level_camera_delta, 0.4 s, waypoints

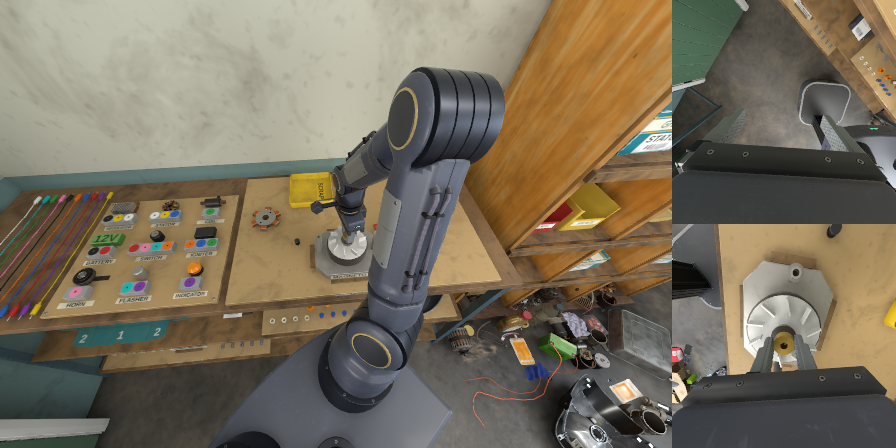R 36 605 432, 0 100 0, -32 0 95, 29. L -564 413 -113, 0 100 0, 73 0 68, 110. Base. Head -43 52. Camera 739, 0 79 61, 100 0 0

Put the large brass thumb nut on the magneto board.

R492475512500534500471 L500500500 B500500500
